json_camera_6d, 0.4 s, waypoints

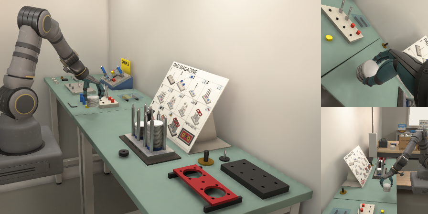R -308 -44 1467, -3 96 29, 83 -14 55, 51, tips 13 6 105, 20 70 106, 5 69 105. Base. Camera 1340, 3 -96 -29
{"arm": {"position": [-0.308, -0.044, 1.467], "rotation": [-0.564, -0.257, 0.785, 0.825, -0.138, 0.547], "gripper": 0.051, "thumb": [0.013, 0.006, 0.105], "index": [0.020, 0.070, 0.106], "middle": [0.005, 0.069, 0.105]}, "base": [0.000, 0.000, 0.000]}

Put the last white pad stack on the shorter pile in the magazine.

{"arm": {"position": [-0.209, -0.068, 1.348], "rotation": [-0.523, -0.261, 0.812, 0.852, -0.120, 0.510], "gripper": 0.036, "thumb": [0.013, 0.017, 0.105], "index": [0.020, 0.065, 0.105], "middle": [0.005, 0.063, 0.104]}, "base": [0.000, 0.000, 0.000]}
